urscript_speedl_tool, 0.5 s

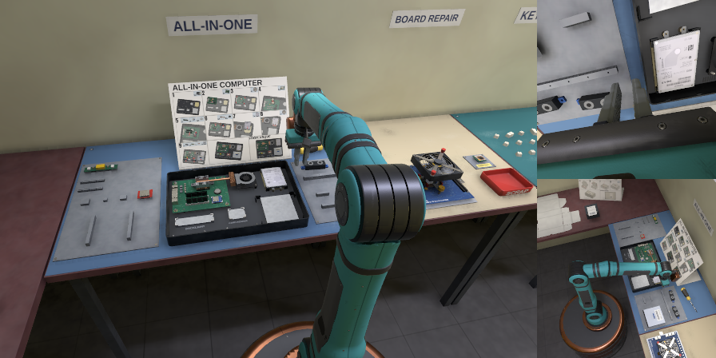R 133 709 922, -1 100 0, -98 -1 -21, 18. Camera 786, 2 65 76, 100 -3 0

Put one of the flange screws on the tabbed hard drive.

speedl(in_tool([0.020, -0.229, 0.003, 0.00, 0.00, 0.00]), a=5)
rq_move(214)
